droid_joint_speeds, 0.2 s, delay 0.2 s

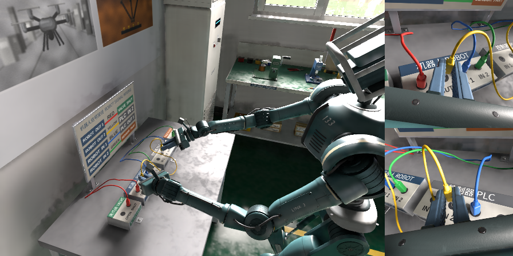R joints 54 10 -54 50 -136 21 0, 734 -39 888, 79 44 -42, 50 -87 2, 12. L joints 44 17 -26 54 68 -33 137, 732 180 888, 78 -47 -41, -51 -86 1, 12. Torso joints 410. Base. Camera 352 831 1624, 23 -80 -55, -95 -30 5

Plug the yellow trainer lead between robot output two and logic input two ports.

[0.01, -0.04, -0.05, -0.12, 0.10, -0.10, -0.09, 1.00, 0.00, -0.04, 0.02, -0.10, 0.09, 0.03, -0.14, 1.00, 0.000, 0.000, 0.000, 0.00]
